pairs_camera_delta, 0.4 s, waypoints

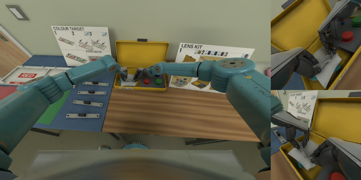R 0 -76 672, -53 65 54, -28 -74 62, 0, tips 14 40 125, 21 52 126, 4 53 125. L -80 -79 674, 6 67 74, -27 73 -63, 0, tips 16 -40 123, 21 -55 124, 4 -56 124. Base. Head 0 55. Camera 556, 0 -57 -82

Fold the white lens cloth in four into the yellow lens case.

R: position x=+0 y=+0 z=+0 grip=+23 thumb thumb_x=+1 thumb_y=-12 thumb_z=+0 index index_x=+0 index_y=+13 index_z=-1 middle middle_x=+0 middle_y=+11 middle_z=+1 | L: position x=+0 y=+0 z=+0 grip=+21 thumb thumb_x=-1 thumb_y=+11 thumb_z=+2 index index_x=+0 index_y=-10 index_z=+1 middle middle_x=+0 middle_y=-9 middle_z=+1 | base forward=+0 left=+0 turn_left=+0.0 | head pan=+0.1 tilt=+0.0
